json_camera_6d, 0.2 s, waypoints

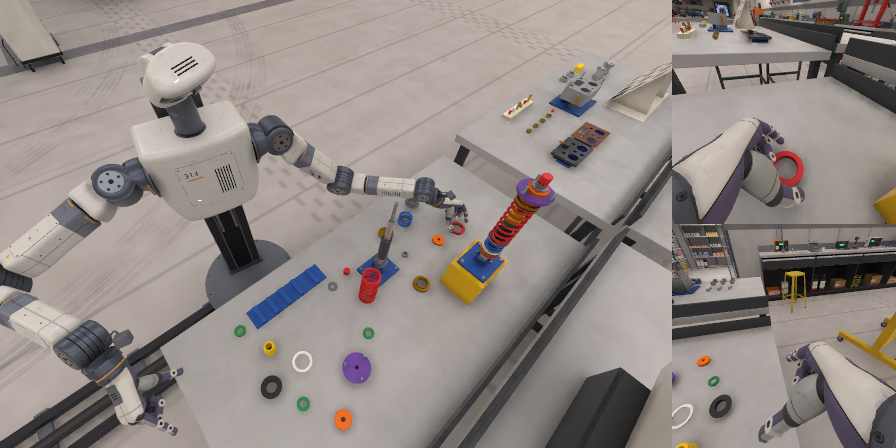R -356 391 685, 57 40 72, 19 79 -59, 72, tips 15 -12 123, 15 106 124, 6 43 74, -10 40 66, -21 39 60. L 483 2 1216, 35 88 31, -81 45 -37, 49, tips 15 -3 125, 15 -90 125, 6 -44 74, -10 -40 66, -21 -39 60. Base. Camera 987, 3 -60 -80
{"right": {"position": [-0.356, 0.391, 0.685], "rotation": [0.798, -0.471, -0.375, 0.188, 0.787, -0.588], "gripper": 0.072, "thumb": [0.015, -0.012, 0.123], "index": [0.015, 0.106, 0.124], "middle": [0.006, 0.043, 0.074], "ring": [-0.010, 0.040, 0.066], "little": [-0.021, 0.039, 0.060]}, "left": {"position": [0.483, 0.002, 1.216], "rotation": [0.464, 0.124, -0.877, -0.815, 0.449, -0.367], "gripper": 0.049, "thumb": [0.015, -0.003, 0.125], "index": [0.015, -0.090, 0.125], "middle": [0.006, -0.044, 0.074], "ring": [-0.010, -0.040, 0.066], "little": [-0.021, -0.039, 0.060]}, "base": [0.000, 0.000, 0.000]}

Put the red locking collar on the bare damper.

{"right": {"position": [-0.356, 0.391, 0.685], "rotation": [0.798, -0.471, -0.375, 0.188, 0.787, -0.588], "gripper": 0.072, "thumb": [0.015, -0.012, 0.123], "index": [0.016, 0.106, 0.124], "middle": [0.006, 0.044, 0.074], "ring": [-0.010, 0.040, 0.066], "little": [-0.021, 0.039, 0.060]}, "left": {"position": [0.483, 0.012, 1.229], "rotation": [0.464, 0.124, -0.877, -0.814, 0.449, -0.367], "gripper": 0.048, "thumb": [0.015, -0.004, 0.124], "index": [0.015, -0.090, 0.125], "middle": [0.006, -0.044, 0.074], "ring": [-0.010, -0.040, 0.066], "little": [-0.021, -0.039, 0.060]}, "base": [0.000, 0.000, 0.000]}
